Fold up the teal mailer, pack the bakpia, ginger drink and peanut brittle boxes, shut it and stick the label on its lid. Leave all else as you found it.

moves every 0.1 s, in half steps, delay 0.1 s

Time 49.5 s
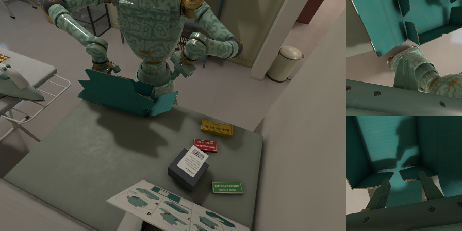C552 R428670419499600494479494402059e375598468 L511649417459590512431461561000e582625457

L545510417526454507500
L535522423524456506500
L516536443519466503500
L486552475509482500500
L462562500
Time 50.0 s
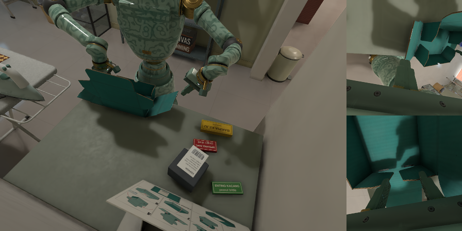C552 R428670419499600494479494402059e375598468 L520655398449585514418447522000e578626454

L454564510
L453548512500502500510e479538502
L445508515500500500509
R499518502505500498500 L430484518500500500517
L428468517
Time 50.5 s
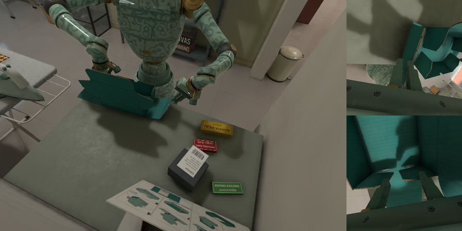C552 R428670419499600494479494402059e375598468 L507664401449585514418447521008e573632453

L431474516500502500537
L434486515
R497518501505500498500 L438498515500500500514
R498518504508500497500 L446510513
R499518506510500498493 L452518511500500500508
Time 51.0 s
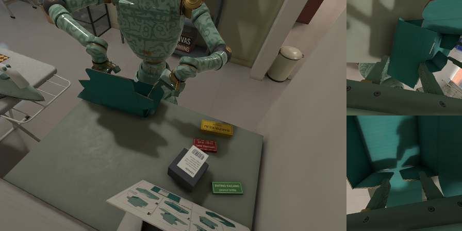C552 R428669419499600495479495402059e375598468 L490660406448584514418446521062e566633448

L456522511499500497500
R499516502505502498500 L459524510498500495500
R498516499 L461528509496502487500
L470530507494500477500
L478532504493500470500e457496483
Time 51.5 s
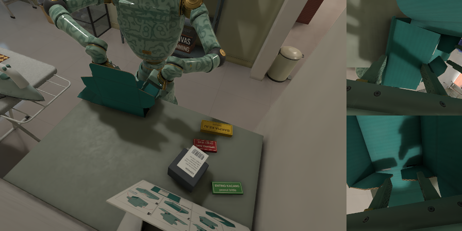C552 R428670420500600498478498402052e375598467 L479665409454588512415453523070e558634445

L485538503492502467500
L490546502491502464500
L493552501490500463496
L501564498487500464500
L508576493482500466490
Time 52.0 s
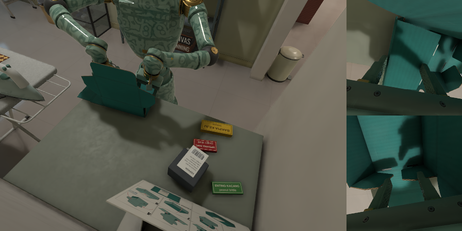C552 R428670420500600498479498402052e376599468 L475667410483599503405483525066e547628439

L516590486473500470500
R504506493502500501500 L503506490504500502500 B500500500
hold
L504508493503502499506
hold
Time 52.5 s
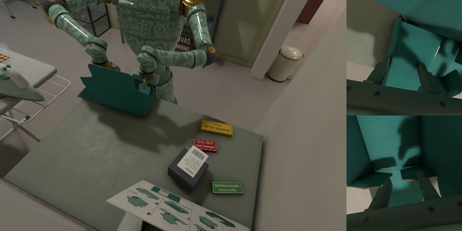C552 R428670419499600497479497402052e376598467 L474667409485599501404485524060e546627438

hold
hold
hold
R499504502513500496500
R499502502522500491509
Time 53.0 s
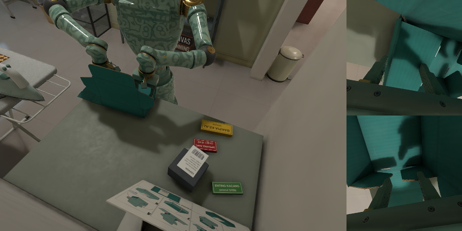C552 R428670419499600498479498402052e376598467 L474667409487599499404488525065e546627438

R500500504525502490500
R501502507522502491511
R503504511516500495500
R503508513508500497510
R503508515
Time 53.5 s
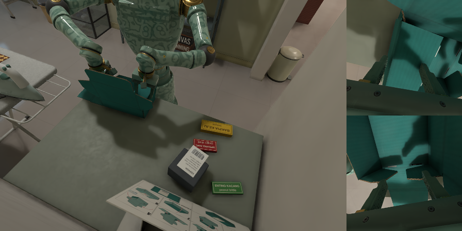C552 R428667421505599514479515403081e378599466 L474667409487599499404488525065e546627438

R502510514504500500510
R502508514
R502510514505500498510
R503508515
R502510514505502498509
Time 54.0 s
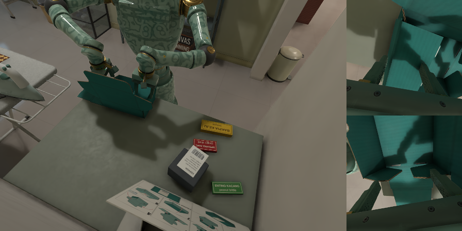C552 R429667424505599514479514403102e376598467 L474667409487599499404488525065e546627438

R503508515
R503510513
R502508510
hold
hold
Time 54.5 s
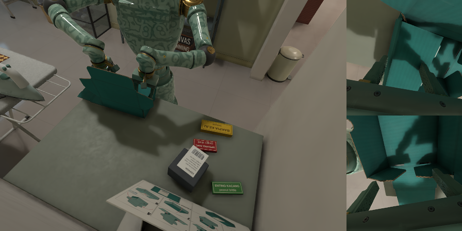C552 R429667426505599514479514403110e375598468 L474667409487599500404488525065e546627438

R500510504499500502500 L503502499504504505500
R500512504495500502500 L502500496509508514500
R500512504492500503500 L503498495511510517500
R501512503492500503491 L503496495510508516500
R498510499 L502496496506504510500
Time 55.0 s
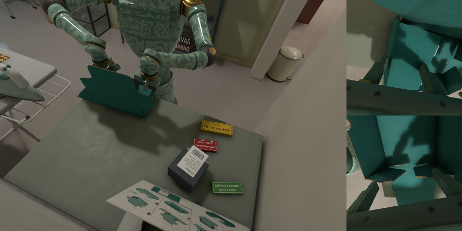C552 R429668426503600507479507402109e374597469 L474667408478597507407477529065e548629440

R496510494499502502490
R496512491499502502500
R497514492497500501490 L498502499
R498516490497500501500
R498518490495500502491
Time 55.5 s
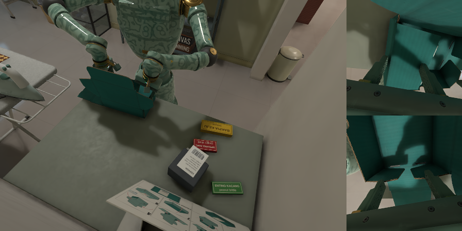C552 R429669424502600503479503402081e374598468 L474667408475596509408473529065e548629440

R497520492495500502500
R498518495496500503500
hold
R500518500500500500500
hold
